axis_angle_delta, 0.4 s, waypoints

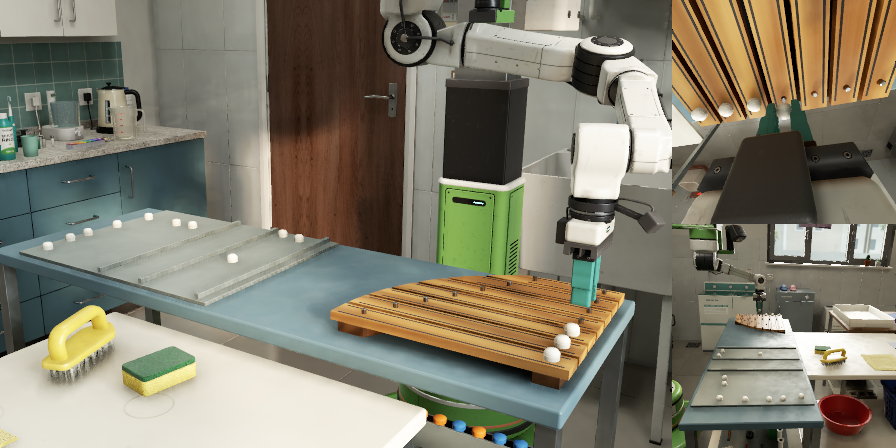R 617 443 78, 0 0 -100, -100 1 0, 21. Base. Camera 1677 675 470, -81 -52 -27, -54 84 0

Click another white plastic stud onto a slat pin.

position: 0.0 0.0 -1.4; rotation: 0.78 0.48 0.40 0.4; gripper: 0.0
base: 0.0 0.0 0.0
